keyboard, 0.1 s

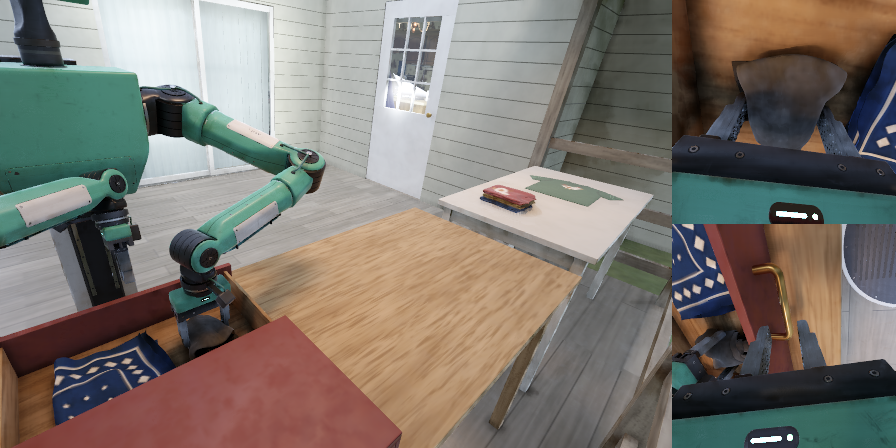R -447 474 629, 21 94 -26, -61 34 72, 30. L -249 553 550, -1 100 0, -76 0 -65, 75. Base. Camera 1391, 3 44 90, 100 -7 0

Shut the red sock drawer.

L> d3 r9 w3
